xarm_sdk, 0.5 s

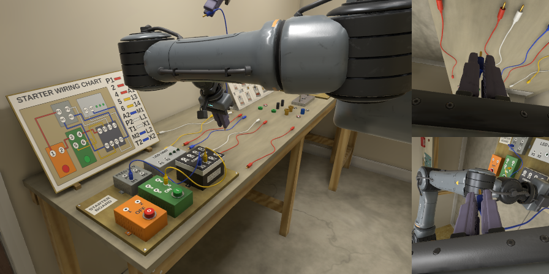R 512 -92 1322, 0 76 -65, 43 -58 -69, 10. L 475 -124 971, -1 -48 -88, 100 0 -1, 11. Base. Camera -19 642 1353, 54 -72 -43, -80 -60 0
right.set_servo_cartesian([512.0, -92.0, 1322.3, -133.2, -19.1, 17.1])
right.set_gripper_position(95)
left.set_servo_cartesian([475.2, -124.1, 971.1, -179.2, 28.8, 90.5])
left.set_gripper_position(96)
base.move(0.0, 0.0, 0.0)

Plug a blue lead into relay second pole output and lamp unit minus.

right.set_servo_cartesian([519.6, -99.7, 1293.4, -133.5, -5.9, 4.8])
right.set_gripper_position(4)
left.set_servo_cartesian([475.8, -111.6, 1013.9, -179.3, 28.9, 90.5])
left.set_gripper_position(4)
base.move(0.1, 0.1, 0.0)
